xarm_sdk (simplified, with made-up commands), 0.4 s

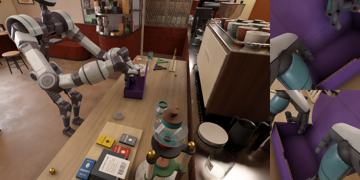R 857 -88 102, 3 5 -100, 62 78 6, 49, tips 21 10 153, 21 106 155, 9 54 93. L 821 64 54, 2 -12 -99, -100 4 -3, 61, tips 21 -2 153, 21 -114 155, 8 -54 93. Base. Camera 1145 -990 693, -23 79 -57, 96 29 1
right.set_servo_cartesian([856.9, -88.1, 101.8, 176.5, -0.3, 141.3])
right.set_gripper_position(352)
right.move_thumb(21.2, 10.3, 153.3)
right.move_index(21.3, 105.5, 154.9)
right.move_middle(8.6, 54.4, 92.7)
left.set_servo_cartesian([820.9, 63.5, 54.2, -178.3, -7.0, -92.7])
left.set_gripper_position(439)
left.move_thumb(21.4, -2.0, 153.2)
left.move_index(21.3, -113.8, 154.8)
left.move_middle(8.3, -53.9, 93.0)
base.move(0.0, 0.0, 0.0)

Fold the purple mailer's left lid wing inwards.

right.set_servo_cartesian([868.4, -82.5, 28.0, 179.7, 0.2, 146.3])
right.set_gripper_position(353)
right.move_thumb(21.2, 10.0, 153.3)
right.move_index(21.8, 105.4, 155.2)
right.move_middle(7.9, 54.3, 92.5)
left.set_servo_cartesian([817.6, 61.8, 30.2, -181.8, -7.7, -92.5])
left.set_gripper_position(437)
left.move_thumb(21.6, -2.1, 153.2)
left.move_index(20.5, -113.1, 154.7)
left.move_middle(9.2, -53.8, 92.1)
